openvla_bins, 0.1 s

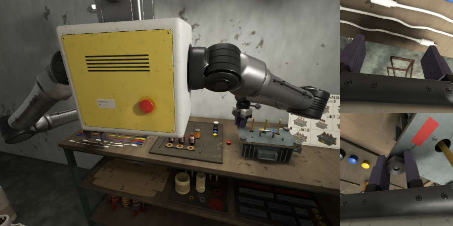R 402 63 972, 4 92 39, 43 33 -84, 27. L -443 147 1022, 4 92 38, 97 5 -22, 94. Base. Camera 573, -4 -92 -38

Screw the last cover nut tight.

128 128 128 130 169 145 0 128 128 128 128 128 128 255 128 128 128
